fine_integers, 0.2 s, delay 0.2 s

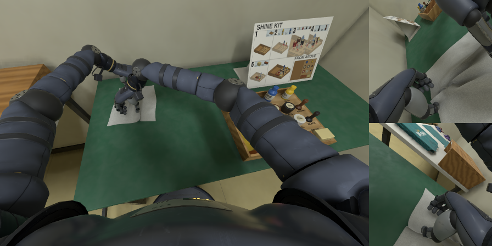R 506 226 45, -1 1 -100, -10 99 1, 40, tips 15 19 124, 21 74 125, 4 74 125, -13 75 122, -27 77 110. L 694 245 29, 16 0 -99, -10 99 -2, 36, tips 15 -21 124, 21 -72 125, 4 -72 126, -13 -73 122, -27 -75 109. Base. Head -3 57. Camera 120 -3 526, 54 -3 -84, -5 -100 0
50550,22629,4491,1631,-31314,-139,3976,1484,1944,12443,2068,7423,12492,393,7417,12499,-1271,7457,12190,-2743,7715,10958,69409,24510,2854,-1563,29781,-145,3594,1477,-2115,12420,2115,-7211,12546,388,-7206,12551,-1262,-7309,12187,-2742,-7462,10936,0,0,0,-512,10017

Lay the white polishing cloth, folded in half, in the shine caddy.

50553,22628,4498,1631,-31313,-142,3913,1469,1963,12441,2061,7343,12487,398,7354,12493,-1268,7469,12189,-2742,7733,10957,69570,24609,1605,-1574,29787,-145,3614,1489,-2096,12422,2112,-7217,12544,391,-7246,12553,-1259,-7315,12184,-2737,-7480,10935,-1,0,0,-534,9993
